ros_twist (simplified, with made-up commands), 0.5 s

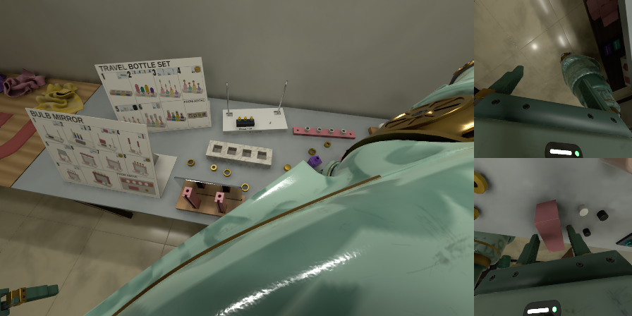R 11 -346 56, -34 11 -94, -26 -97 -2, 56. L 270 398 187, 0 -1 -100, 0 -100 1, 110. Base. Head -35 60. Camera 90 -38 659, 41 -29 -87, -57 -82 0

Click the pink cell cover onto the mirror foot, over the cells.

right_twist: {linear: {x: -0.007, y: 0.002, z: -0.018}, angular: {x: 0.00, y: 0.00, z: 0.00}}
right_gripper: {position: 0.016}
left_twist: {linear: {x: 0.000, y: 0.000, z: 0.000}, angular: {x: 0.00, y: 0.00, z: 0.00}}
left_gripper: {position: 0.110}
cmd_vel: {linear: {x: 0.000, y: 0.000}, angular: {z: 0.000}}
head: {pan: 0.00, tilt: 0.00}
